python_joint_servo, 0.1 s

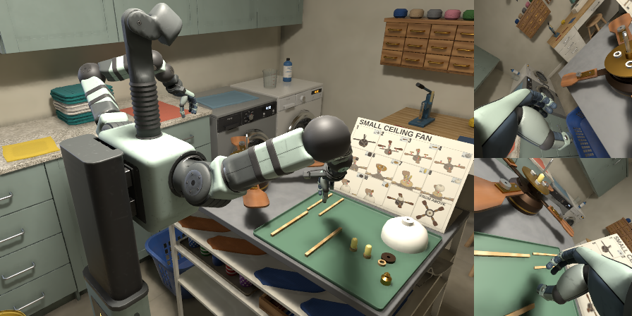R joints 153 53 12 114 19 -16 -75, 480 -279 131, 1 1 -100, 76 65 1, 28, tips 13 19 104, 20 60 105, 5 60 105, -8 34 55. L joints 170 62 44 123 79 -9 -28, 426 330 283, 0 0 -100, -99 -17 0, 48, tips 13 -9 104, 17 -70 106, 4 -70 105, -10 -71 103. Torso joints 726. Base. Camera -389 -785 712, 63 65 -42, 71 -70 -1
right.servo_j([2.672, 0.930, 0.204, 1.988, 0.327, -0.272, -1.305])
right.gripper.move(0.028)
right.move_thumb(0.013, 0.019, 0.104)
right.move_index(0.020, 0.060, 0.105)
right.move_middle(0.005, 0.060, 0.105)
right.move_ring(-0.008, 0.034, 0.055)
left.servo_j([2.968, 1.079, 0.761, 2.143, 1.373, -0.154, -0.496])
left.gripper.move(0.048)
left.move_thumb(0.013, -0.009, 0.104)
left.move_index(0.017, -0.070, 0.106)
left.move_middle(0.004, -0.070, 0.105)
left.move_ring(-0.010, -0.071, 0.103)
torso.move(0.726)
base.move(0.000, 0.000, 0.000)

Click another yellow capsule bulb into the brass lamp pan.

right.servo_j([2.714, 0.995, 0.074, 1.858, 0.307, -0.468, -1.544])
left.servo_j([2.967, 1.079, 0.761, 2.143, 1.373, -0.153, -0.495])
left.move_index(0.018, -0.070, 0.105)
left.move_middle(0.003, -0.070, 0.106)
